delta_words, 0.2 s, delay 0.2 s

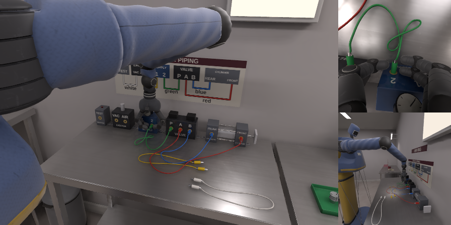R -91 589 1050, 0 100 1, -99 0 16, 24, tips 0 -24 159, 15 23 160, -15 23 160. Base. Camera 636, 1 43 90, 100 -1 0

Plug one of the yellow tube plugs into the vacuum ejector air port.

R left 2 up 18 near 8 close 1t500501500i500499500m500500500 B500500500
